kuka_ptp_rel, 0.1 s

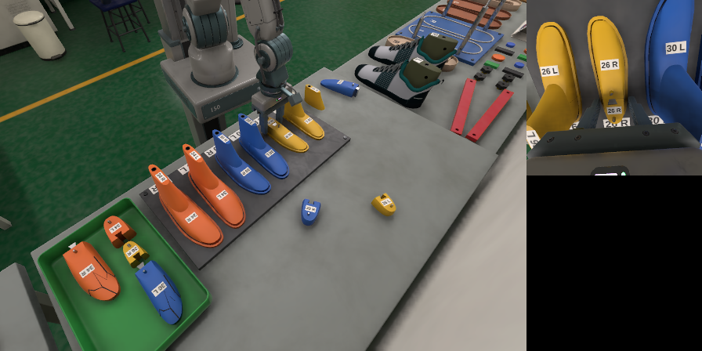R joints 9 17 15 142 -11 22 8, 362 24 21, -1 0 -100, 14 -99 0, 51. Torso joints 514. Base. Camera 830 -324 563, -49 33 -81, 57 82 -1

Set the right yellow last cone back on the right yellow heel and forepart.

PTP_REL {A1 0.79, A2 -1.40, A3 0.81, A4 -0.11, A5 1.00, A6 1.45, A7 -0.94}
